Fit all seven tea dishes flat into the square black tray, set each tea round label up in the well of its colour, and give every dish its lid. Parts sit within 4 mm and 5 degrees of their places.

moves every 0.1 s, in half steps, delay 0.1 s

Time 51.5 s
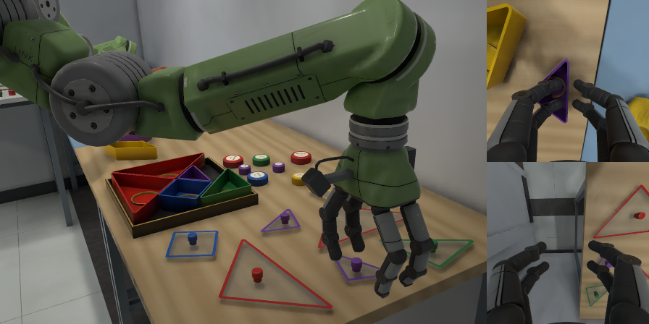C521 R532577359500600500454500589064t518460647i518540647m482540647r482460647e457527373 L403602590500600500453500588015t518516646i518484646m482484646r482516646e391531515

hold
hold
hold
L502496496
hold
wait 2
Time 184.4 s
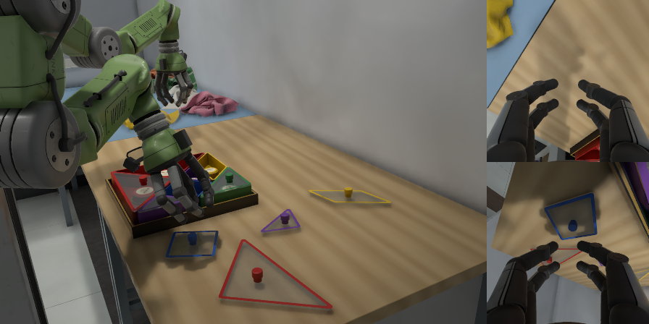C521 R472591424541588476537509593028t519478647i518522647m482522646r482478647e435537363 L440577585500600500592500460030t518523646i518477646m482477647r482523647e408527517

R498550499510526489500
R498544499505512494500
R498534499
R499520497
hold
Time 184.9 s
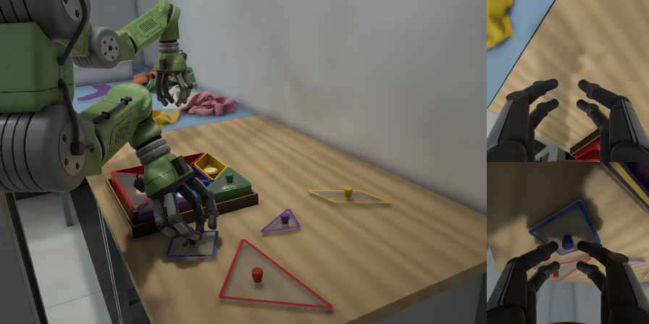C521 R472602424543586474552500585028t519478647i518522647m482522646r482478647e437539364 L440577586500600500592500460030t518523646i518477646m482477647r482523647e408527517

hold
hold
R498500499t500505500i500495500m500496500r500505500
R498502499501500503500
Rt500505500i500495500m500496500r500505500
R498500499t500505500i500495500m500496500r500505500
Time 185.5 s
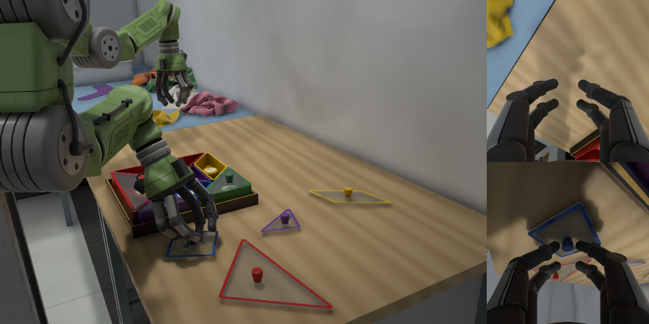C521 R472602424543587474552500585021t519482647i518519647m482519646r482481647e437539364 L440577585500600500592500460030t518523646i518477646m482477647r482523647e408527517

Rt500505500i500495500m500496500r500505500
Rt500505500i500495500m500496500r500505500
Rt500500499i500500499m500496501r500505500
Rt500499499i500500499m500496500r500503500
Rt500505498i500493497m500497498r500504498
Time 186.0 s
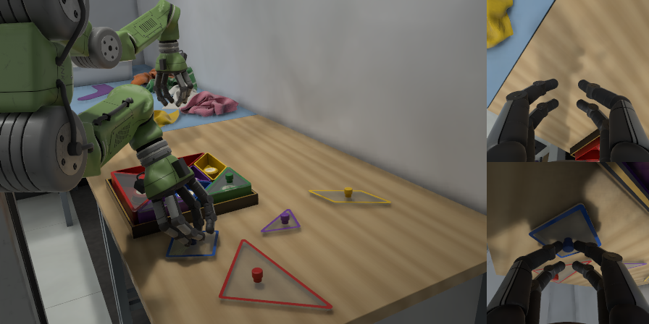C521 R471602424542587474552500585015t519485647i518516647m482514647r482488647e437539364 L440577585500600500592500460030t518523646i518477646m482477647r482523647e408527517

R499496497t500512496i500483494m500489494r500512494
R499480497t500518493i500475490m500481491r500520490
R498458499500498500500t500519492i500473488m500482491r500519490
R498430499500486500500r500516491
R496412503500472500500
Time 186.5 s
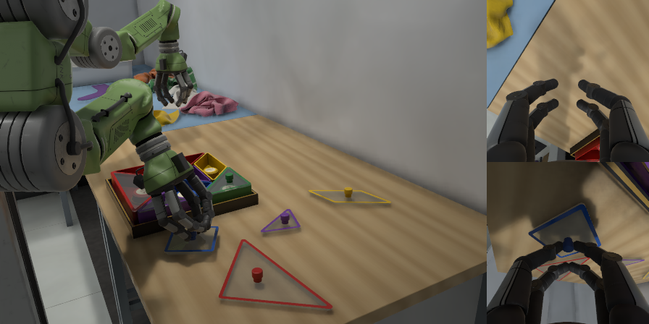C521 R472598424542587475552500586012t519487646i518515647m482507643r482496643e437538364 L440577585500600500592500460030t518523646i518477646m482477647r482523647e408527517

R494414524501456498500i500473487
R491430549499442497500
R485456573498434499500
R483480586500432500500e525504526
R482494592500434500500
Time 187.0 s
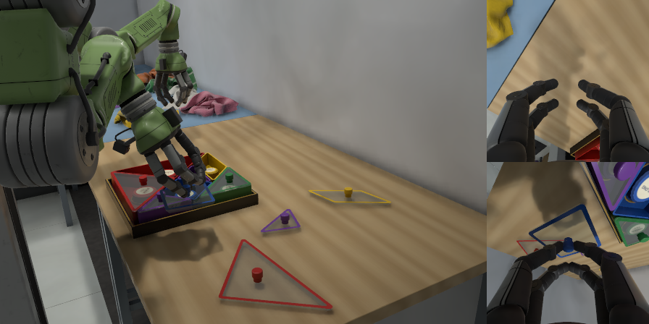C521 R470580434549587494513500599012t519487647i518515647m482507643r482496643e443536361 L440577585500600500592500460030t518523646i518477646m482477647r482523647e408527517

R482498592500434500500
R481502594500432500500
R482504596502434501500
R483516590504442502500
R486528576502452501500
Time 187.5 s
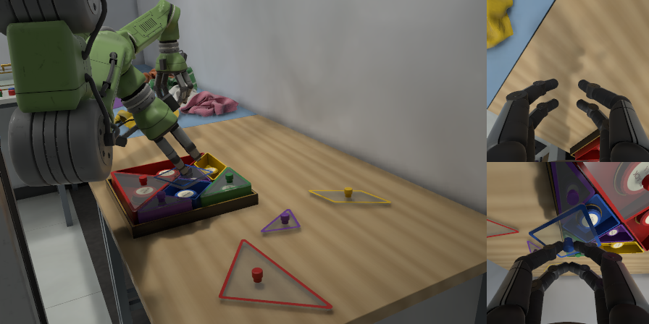C521 R465580459545587521455501589012t519487647i518515647m482507643r482496643e444539370 L440577586500600500592500460030t518523646i518477646m482477647r482523647e408527517

R491536545502468501500
R497538514502484501500
R499526497
hold
hold
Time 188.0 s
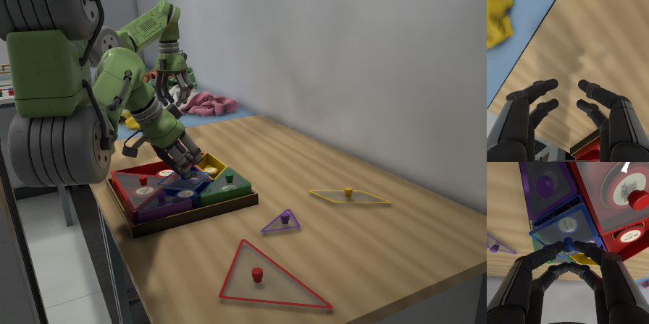C521 R464587470538587532435500576012t519487647i518515647m482507643r482496643e442541373 L440578586500600500592500460030t518523646i518477646m482477647r482523647e408527517

R499500497
hold
hold
hold
R498510499501496498500
R498522499499494497500
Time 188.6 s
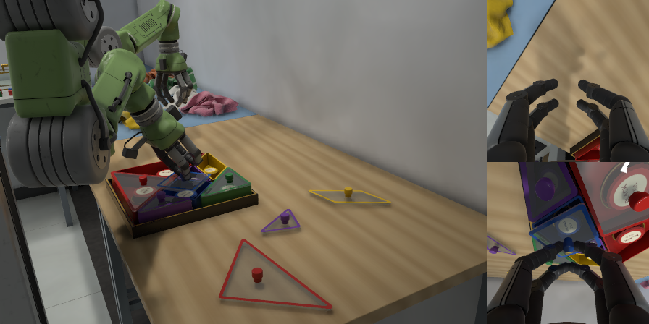C521 R464588470538587533435500576012t519487647i518515647m482507643r482496643e441541372 L440577586500600500592500460030t518523646i518477646m482477647r482523647e408527517

R498524499
R498518499
R498510499
hold
R499502497
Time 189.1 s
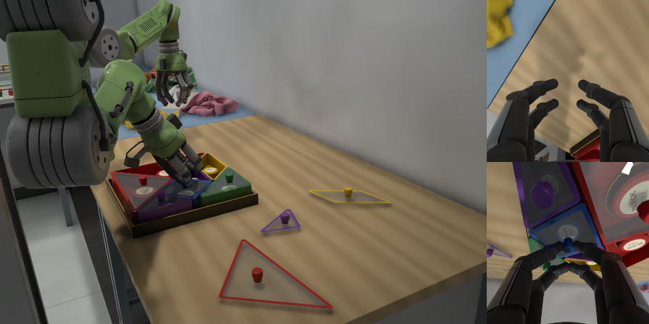C521 R463592470538586533433501574012t518487647i518515647m482507643r482496643e442541372 L440577585500600500592500460030t518523646i518477646m482477647r482523647e408527517

hold
Rt500514494i500480491m500488494r500512494
Rt500505498i500493498m500496498r500504498
Rt500499500i500501500m500501500r500499500
Rt500499500i500501500m500501500r500499500
Rt500498500i500501500m500502500r500498500
Rt500498500i500502500m500502500r500498500
R501496498t500495500i500505500m500506501r500492501
R499486497t500493500i500508500m500510502r500488502
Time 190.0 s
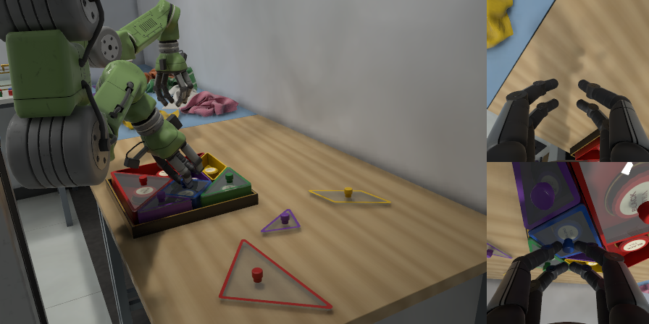C521 R463593470538586533433501574018t518484647i518517647m482510644r482493644e442541372 L440577586500600500592500460030t518523646i518477646m482477647r482523647e408527517

R501472498t500495500m500510502r500488502
R508456502i500501500
R523448503496500503500m500504501r500495501
R561454509493498505500
R598470514489496508500m500502501
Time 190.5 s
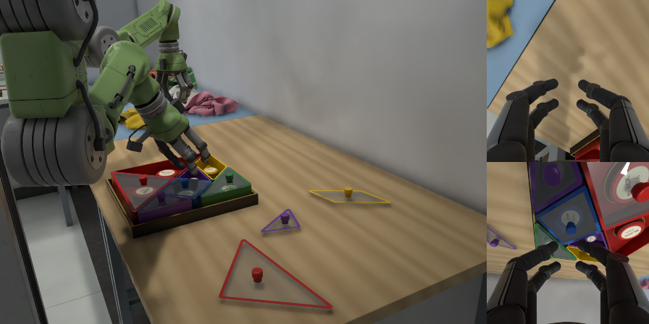C521 R467583470536587532432501574029t518478647i518523647m482520646r482480646e440541373 L440577585500600500592500460030t518523646i518477646m482477647r482523647e408527517

R624486521488494510500m500501500
R633494521486494511500m500501500
R638498519485494512500r500499500
R638498515484494514500
R639498510481492515500
